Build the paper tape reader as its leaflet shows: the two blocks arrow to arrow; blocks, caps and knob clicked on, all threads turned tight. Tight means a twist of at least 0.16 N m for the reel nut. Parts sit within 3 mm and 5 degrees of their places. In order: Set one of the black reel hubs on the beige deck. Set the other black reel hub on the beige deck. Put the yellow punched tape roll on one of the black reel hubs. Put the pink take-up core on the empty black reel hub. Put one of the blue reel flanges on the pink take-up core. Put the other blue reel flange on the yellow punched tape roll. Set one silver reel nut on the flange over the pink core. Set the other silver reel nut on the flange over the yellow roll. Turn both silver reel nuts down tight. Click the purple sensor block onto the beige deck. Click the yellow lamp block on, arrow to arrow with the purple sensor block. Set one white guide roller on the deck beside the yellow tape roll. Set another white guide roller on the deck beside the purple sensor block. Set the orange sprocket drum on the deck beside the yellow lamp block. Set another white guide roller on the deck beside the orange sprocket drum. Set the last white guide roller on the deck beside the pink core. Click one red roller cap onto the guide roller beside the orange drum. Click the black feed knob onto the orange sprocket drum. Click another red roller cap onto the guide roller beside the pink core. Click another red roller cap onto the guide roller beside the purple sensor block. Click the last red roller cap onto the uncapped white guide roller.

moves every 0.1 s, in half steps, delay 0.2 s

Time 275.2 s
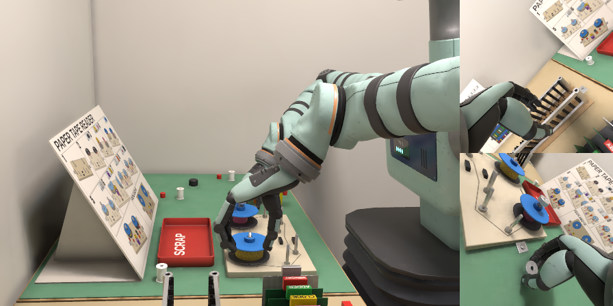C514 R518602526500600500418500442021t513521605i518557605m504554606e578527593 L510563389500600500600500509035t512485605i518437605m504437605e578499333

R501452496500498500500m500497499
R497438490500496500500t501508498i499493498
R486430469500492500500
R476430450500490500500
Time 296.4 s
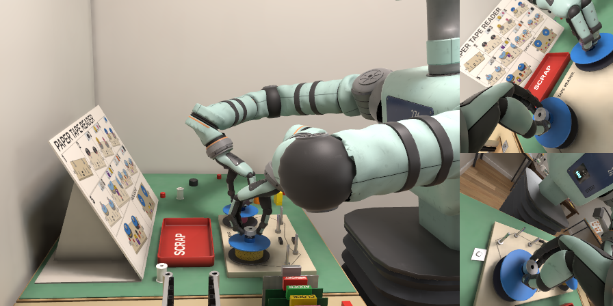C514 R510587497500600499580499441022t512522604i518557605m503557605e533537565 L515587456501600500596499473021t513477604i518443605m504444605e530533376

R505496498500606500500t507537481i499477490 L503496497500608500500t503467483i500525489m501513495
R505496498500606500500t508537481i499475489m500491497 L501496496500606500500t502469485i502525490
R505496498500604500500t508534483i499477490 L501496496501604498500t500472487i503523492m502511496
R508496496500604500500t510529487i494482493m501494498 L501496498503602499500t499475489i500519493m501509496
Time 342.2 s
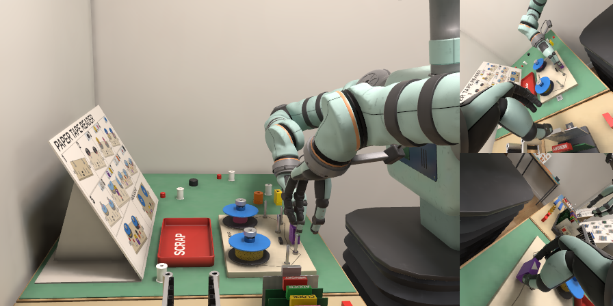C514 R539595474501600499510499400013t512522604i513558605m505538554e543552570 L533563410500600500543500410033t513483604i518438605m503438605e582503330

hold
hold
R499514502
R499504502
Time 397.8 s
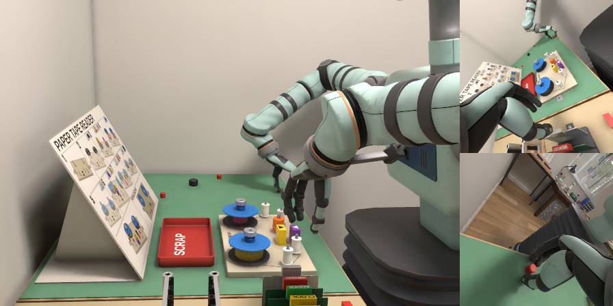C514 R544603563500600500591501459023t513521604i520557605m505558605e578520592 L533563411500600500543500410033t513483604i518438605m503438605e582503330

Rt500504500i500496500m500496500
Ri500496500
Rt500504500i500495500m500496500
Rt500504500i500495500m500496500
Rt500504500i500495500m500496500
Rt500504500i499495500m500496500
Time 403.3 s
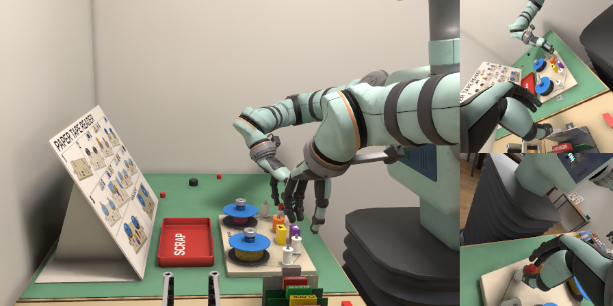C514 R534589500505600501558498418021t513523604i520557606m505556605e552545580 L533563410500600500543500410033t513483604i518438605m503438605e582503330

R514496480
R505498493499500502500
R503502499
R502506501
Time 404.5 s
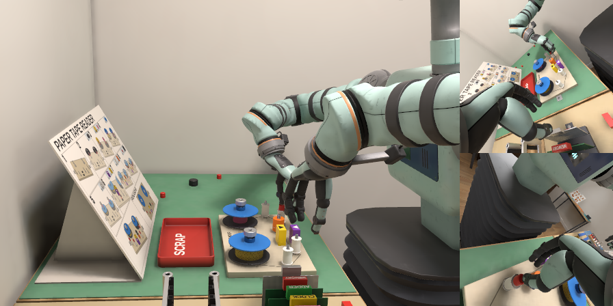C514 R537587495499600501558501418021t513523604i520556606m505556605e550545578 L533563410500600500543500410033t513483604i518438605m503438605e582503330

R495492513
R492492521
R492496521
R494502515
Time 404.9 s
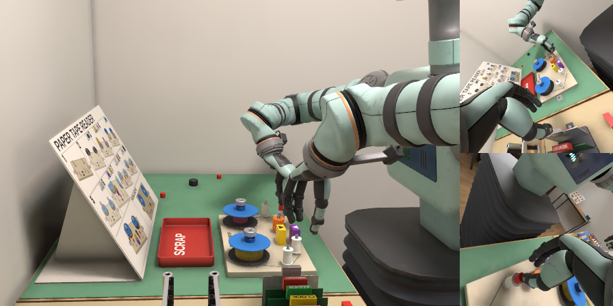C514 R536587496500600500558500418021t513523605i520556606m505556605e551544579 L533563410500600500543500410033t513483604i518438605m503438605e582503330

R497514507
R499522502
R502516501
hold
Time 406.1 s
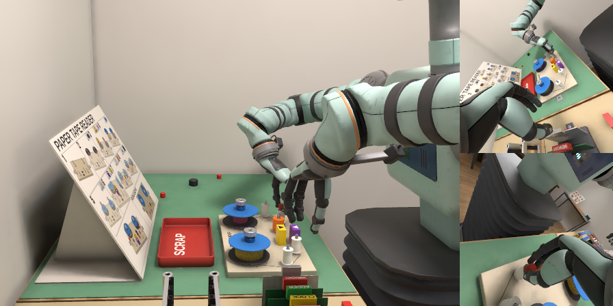C514 R534590500500600500558500418011t513527605i520550606m505551605e553545581 L533563410500600500543500410033t513483604i518438605m503438605e582503330

Rt500506498i499496498m500499499
Rt501511497i499494498m500498498
Rt501513496i499493497m500496497
Rm500496498
R501496498
R501492498
hold
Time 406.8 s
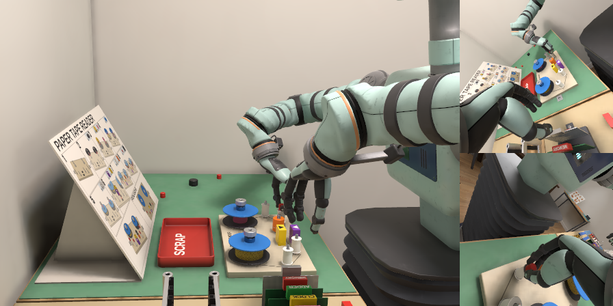C514 R534590500500600500558500418007t513529604i521548605m506550604e553545581 L533563411500600500543500410033t513483604i518438605m503438605e582503330

hold
R503496499t501508498i498495499
Rt500503500i499498500m500499500
Rt500499500i500501500m500501500
R500494500t500501500m500500499
R498478506500504500500t500500499m500501499
R491464514500510500500t500499500i500501500m500501500
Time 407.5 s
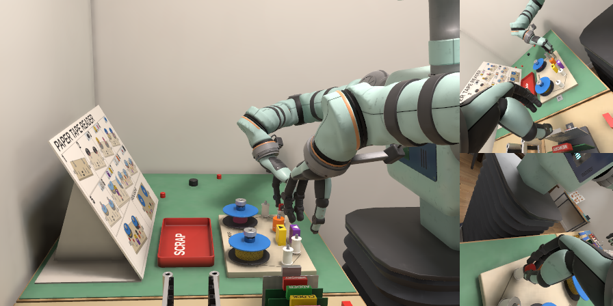C514 R534590500500600500558500418010t513527605i521549606m506551605e553545581 L533563411500600500543500410033t513483604i518438605m503438605e582503330

R473472537502522501500t500495499i500504499m500505500
R458486559500536500500t500489500i500512500m500510501
R450494571500550500500t500489500i499513500m500511501
R444500575500560500500
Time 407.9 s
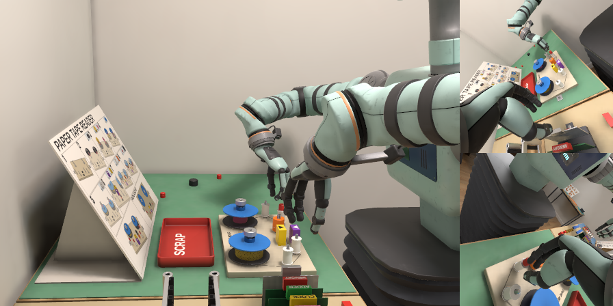C514 R530585505500600500547500412014t513526604i521552605m506554605e556539583 L533563410500600500543500410033t513483604i518438605m503438605e582503330

R441504578500562500500i499504500
R439506582502560501500t500498500
R439506584501556503500
R437506583501554503500
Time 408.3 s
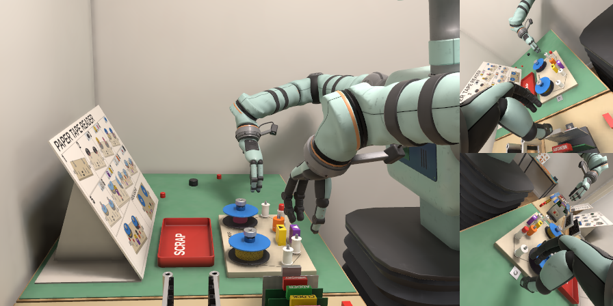C514 R517585523501600500504500400034t513516604i520563606m506563606e568530590 L533563411500600500543500410033t513483604i518438605m503438605e582503330

R437506583502554501500
R439506584502554501500
R439506584500556500500
R437506581500556500500
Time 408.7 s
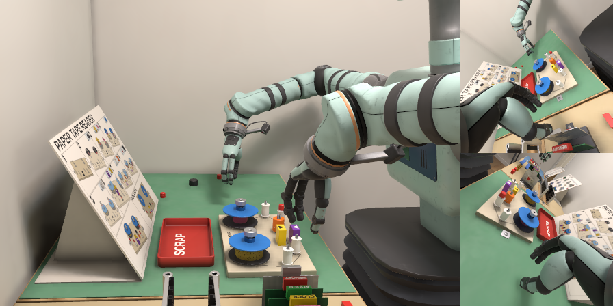C514 R503587542500600500462500407035t513516604i520563606m506563606e573524592 L533563411500600500543500410033t513483604i518438605m503438605e582503330

R437508581502556501500
R437508583501556503500
R437508581501554503500
R441506578502552501500
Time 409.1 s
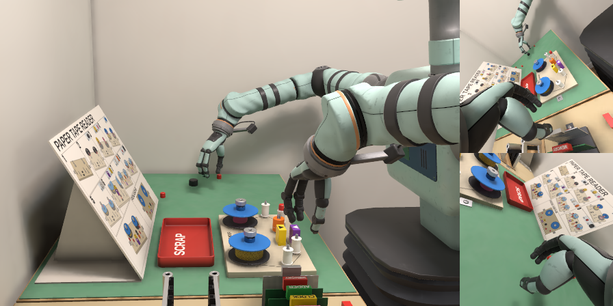C514 R489589561501600500427500431035t513516604i520563606m506563606e573525592 L533563411500600500543500410033t513483604i518438605m503438605e582503330

R453504562502542501500
R467502543502530501500
R484500520502516501500
R497498503502506501500
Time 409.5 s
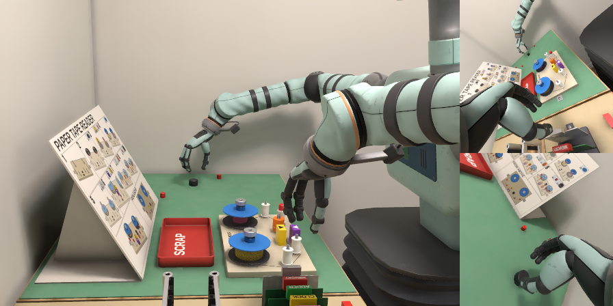C514 R477591577500600499408500460035t513516604i520563606m506563606e569529590 L533563411500600500543500410033t513483604i518438605m503438605e582503330

hold
hold
hold
hold
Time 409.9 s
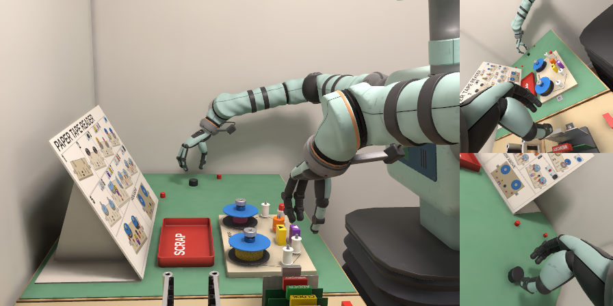C514 R475591578500600500406500465035t513516604i520563606m506563606e567529590 L533563411500600500543500410033t513483604i518438605m503438605e582503330

R503508499
R503522499
R504534500
R504540500e493520495
R503532499
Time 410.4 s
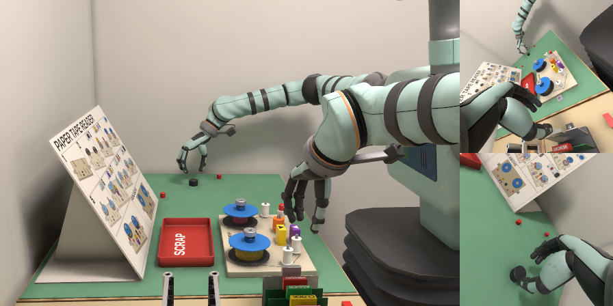C514 R475594578500600500406500465035t513516604i520563606m506563606e567531590 L533563411500600500543500410033t513483604i518438605m503438605e582503330

R503520499t500503500i500496500m500496500
R503510499t500505500i500494500m500494500
hold
Rt500504500i500494500m500494500
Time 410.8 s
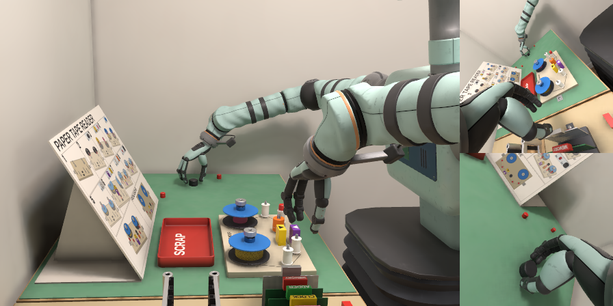C514 R476601578500600500406500465034t513516604i520563606m506563606e566535589 L533563411500600500543500410033t513483604i518438605m503438605e582503330

R503496499t500504500i500494500m500494500
Rt500499500i500494499m500494499
R503494499t500504499i500498499m499498499
R503482499t501509498i499498499m499498498
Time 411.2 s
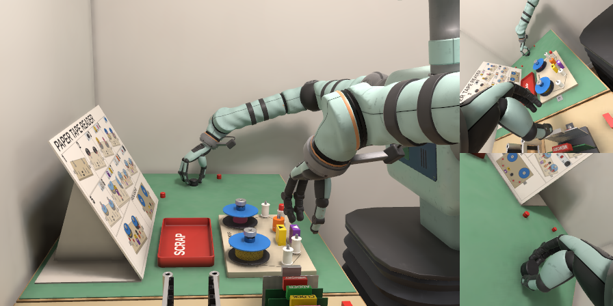C514 R476602578500600500406500465024t513520605i520556606m506556606e566535589 L533563411500600500543500410033t513483604i518438605m503438605e582503330

R505468498t501514497i499498499m499498498
R517454483500492500500i499496499m500497498
R532448467500484500500i499494498m500495498
R543456454500476500500
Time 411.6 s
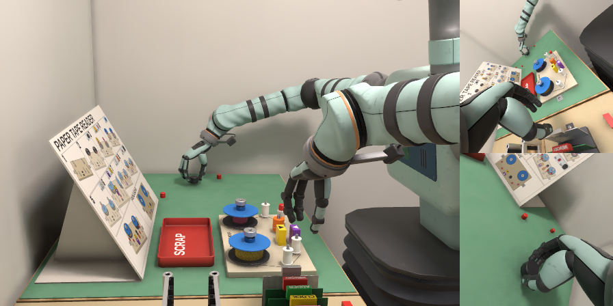C514 R476599578500600500406500465022t513521604i520556605m505555605e567533589 L533563411500600500543500410033t513483604i518438605m503438605e582503330

R552466447500468500500
R557474440498464499500
R564478432498464499500
R571480426498464499500
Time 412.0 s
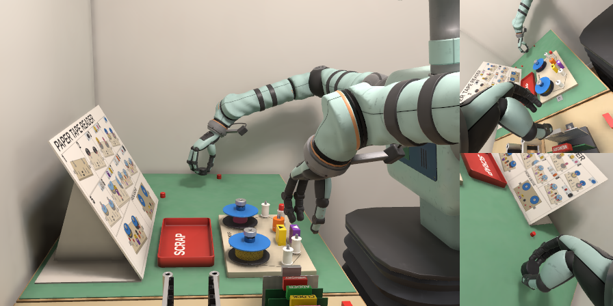C514 R484590569500600501414500449022t513521604i520556605m505555605e572524591 L533563411500600500543500410033t513483604i518438605m503438605e582503330

R572482422498464499500
R571484418498464499500
R570484415498464499500
R567486414498462499500
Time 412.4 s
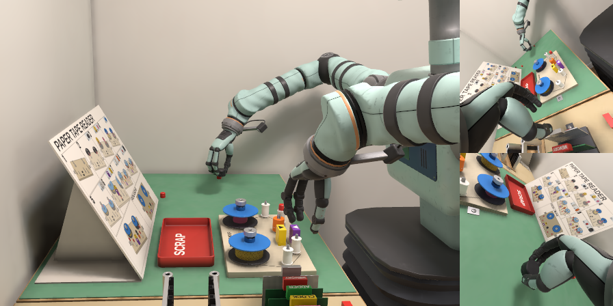C514 R499586553499600501431500428022t513521604i520556605m505555605e577514591 L533563411500600500543500410033t513483604i518438605m503438605e582503330

R565488413498462499500
R560488409498464499500
R555490405498466499500
R549492403498468499500
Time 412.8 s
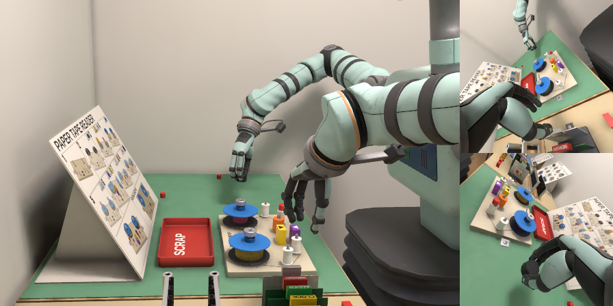C514 R513584534499600500453500411022t513521604i520556605m505555605e578509591 L533563411500600500543500410033t513483604i518438605m503438605e582503330

R544494401500468500500
R539496401500464500500
R536498405498464499500
R531500413498464499500
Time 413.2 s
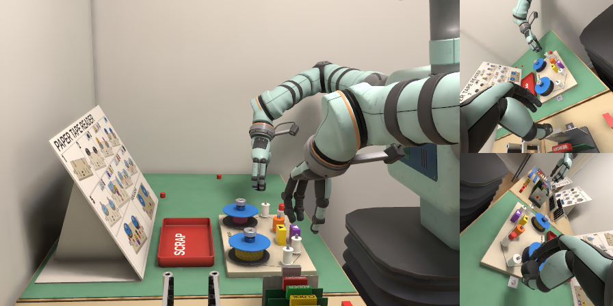C514 R523583513499600500477500403022t513521604i520556605m505555605e571524591 L533563411500600500543500410033t513483604i518438605m503438605e582503330

R527502427500466500500
R523508440500478500500
R519512456498488499500
R511508476
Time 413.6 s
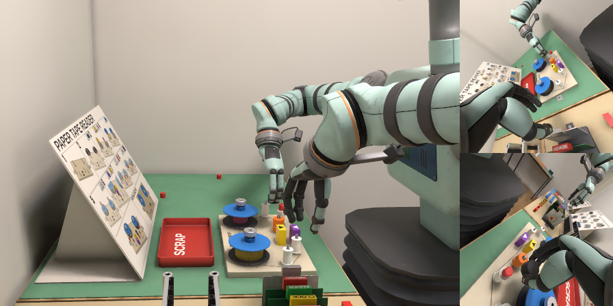C514 R530584493499600500504500400022t513521604i520556605m505555605e555540583 L533563411500600500543500410033t513483604i518438605m503438605e582503330

R505500493
hold
hold
R502498501
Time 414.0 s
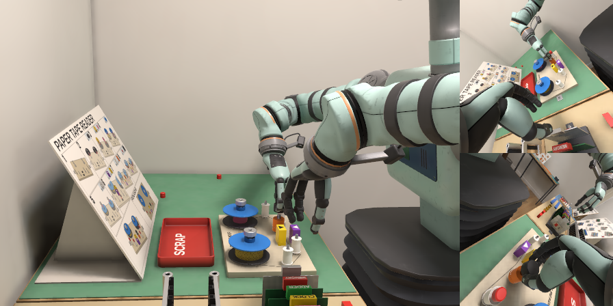C514 R532586487500600500510500400022t513521604i520556605m505555605e551545579 L533563410500600500543500410033t513483604i518438605m503438605e582503330

hold
R502502501502500501500
R500510500504500501500
R500512500
R502510501
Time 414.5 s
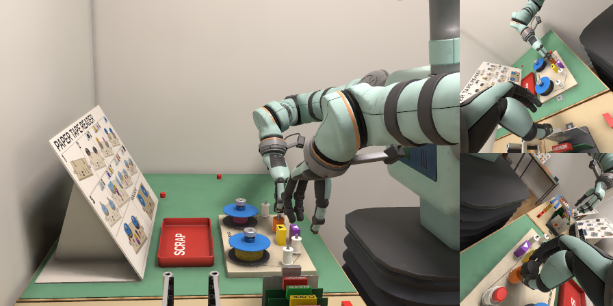C514 R532586487500600500510500400022t513521604i520556605m505555605e551545579 L533563410500600500543500410033t513483604i518438605m503438605e582503330

R502508501t499511497m500495499
hold
hold
hold
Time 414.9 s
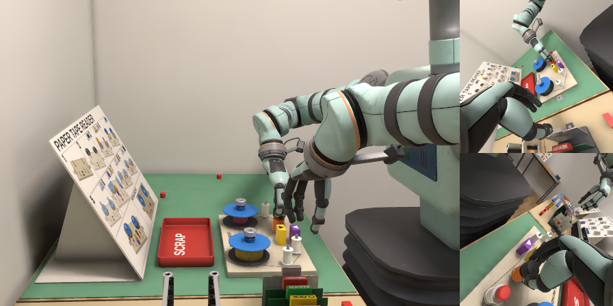C514 R532589487499600501510501400022t512521604i520556605m505555605e551547578 L533563410500600500543500410033t513483604i518438605m503438605e582503330

R502498501
R502500501t501508498i500495499m500496498
Rt500503500i500498500m500499500
Rt500499500i500501500m500501500
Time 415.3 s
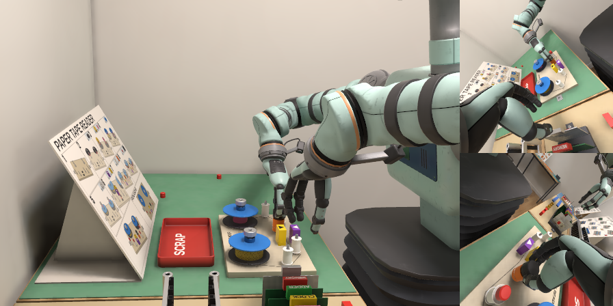C514 R532589487499600501510501400021t511522604i520556605m505556606e551547578 L533563410500600500543500410033t513483604i518438605m503438605e582503330

Rt500499500i499502500
Rt500498500i500502500m500502500
Rt500498500i500503500m500503500
Rt500496500i500504500m500505500
Rt500497500m500505500
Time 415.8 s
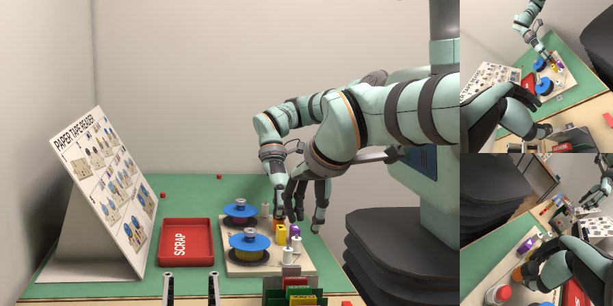C514 R532589487499600501510501400025t511519604i520558605m505557606e551547578 L533563410500600500543500410033t513483604i518438605m503438605e582503330

Rt501498500m500503500
hold
R502496501i500501500
R502484501t501500500
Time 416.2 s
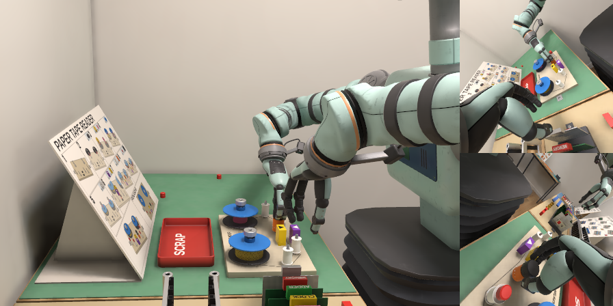C514 R532589487499600501510501400033t511516604i520561605m505563606e551547578 L533563410500600500543500410033t513483604i518438605m503438605e582503330

R501472496
R502476477498500499500
R502488460
R501496468
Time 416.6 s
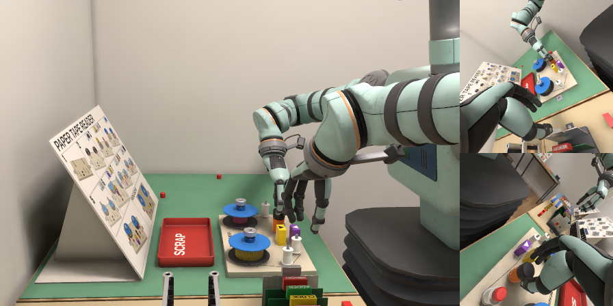C514 R531586486499600501509501400033t512516604i520562605m505563606e550546578 L533563411500600500543500410033t513483604i518438605m503438605e582503330

hold
R502500501
R504504501
R502508501
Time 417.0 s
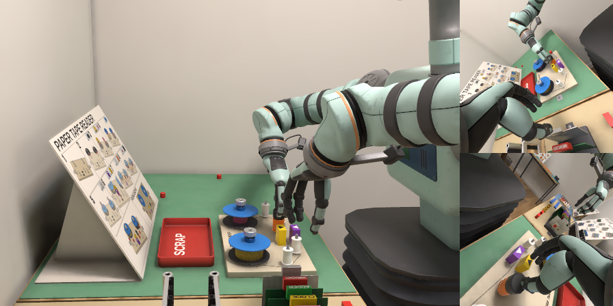C514 R531586481500600501510501400033t512516604i520562605m505563606e545548574 L533563410500600500543500410033t513483604i518438605m503438605e582503330

R502514501
R503518499t501500501
R500524500498500499500
Rt502501501
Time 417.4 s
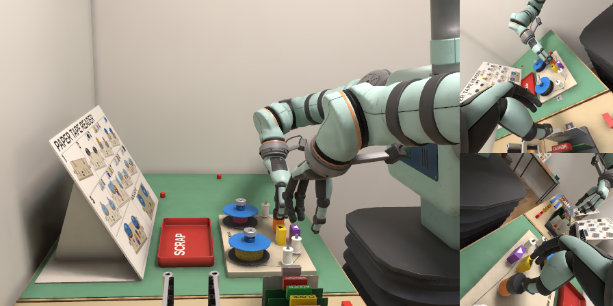C514 R532586481499600501510501400034t511516604i520562605m505563606e545548573 L533563410500600500543500410033t513483604i518438605m503438605e582503330

Rt502502501
R501522503t502502501
Rt502502501
R501520503
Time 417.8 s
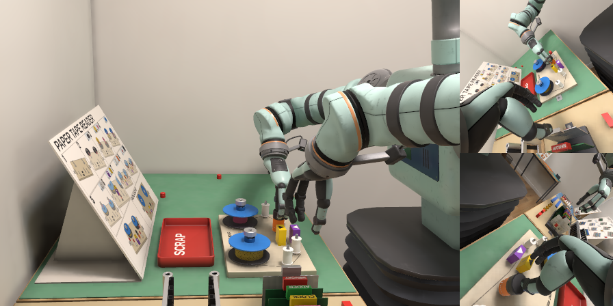C514 R532586481499600502509502400034t512515604i520562605m505563606e544548573 L533563410500600500543500410033t513483604i518438605m503438605e582503330

R501508503t503503501
R502494507
R502492518
R504492529t501500501
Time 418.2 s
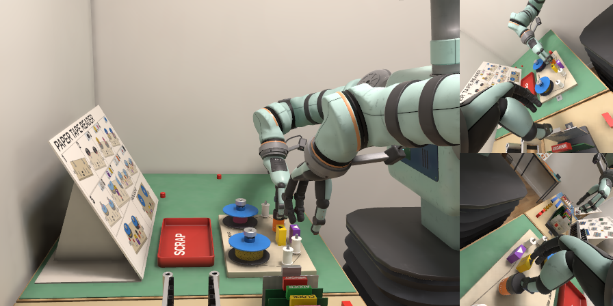C514 R531586481500600502510502400033t513517605i520562605m505563606e544548573 L533563410500600500543500410033t513483604i518438605m503438605e582503330

R506494530t499499500
R504502523
R502514511t498499499
R501526503
